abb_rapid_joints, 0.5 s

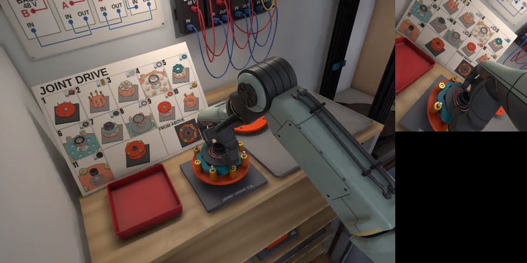R joints -5 -3 122 -3 -80 4, 541 53 89, 3 1 -100, 100 1 3, 33, tips 21 20 134, 21 92 135, 8 52 89, -14 48 80. Torso joints 681. Base. Camera 155 265 504, 72 -31 -62, -48 -87 -11
MoveAbsJ [-5.3,-3.2,121.5,-2.6,-79.9,4.2], vmax, fine, tool0;
g_MoveTo 33.5;
Set_thumb [20.8,19.8,134.1];
Set_index [20.9,92.3,135.5];
Set_middle [7.6,52.4,89.5];
Set_ring [-13.6,48.1,79.8];
Set_torso [681.0];
Set_base [0.0,0.0,0.0];

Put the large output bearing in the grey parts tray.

MoveAbsJ [-5.3,-3.4,121.0,-2.7,-79.1,4.2], vmax, fine, tool0;
g_MoveTo 27.9;
Set_thumb [21.6,20.5,131.7];
Set_index [22.0,83.1,130.4];
Set_middle [7.6,52.4,89.6];
Set_ring [-13.6,48.1,79.9];
Set_base [0.1,0.0,0.0];
